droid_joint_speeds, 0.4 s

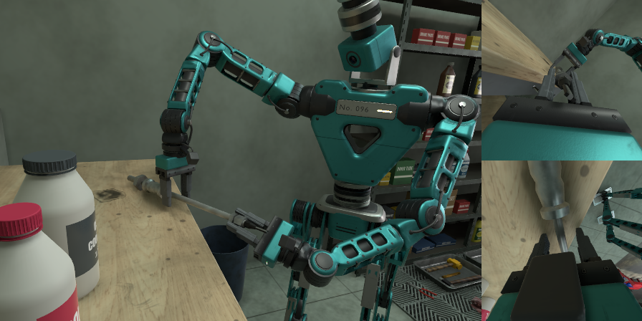R joints -34 126 -1 103 -60 48 -61, 392 -426 25, 1 3 -100, -96 29 0, 54. L joints 38 -8 -53 47 144 -55 102, 452 -221 37, -3 -96 27, -78 19 60, 27. Torso joints 215. Camera 1074 44 377, -88 -37 -28, -40 91 6

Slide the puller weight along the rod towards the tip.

[0.30, -0.42, -0.22, -0.21, 0.06, 0.18, -0.47, 0.42, 0.03, -0.05, 0.04, -0.12, 0.00, -0.13, -0.14, 1.00, 0.000]
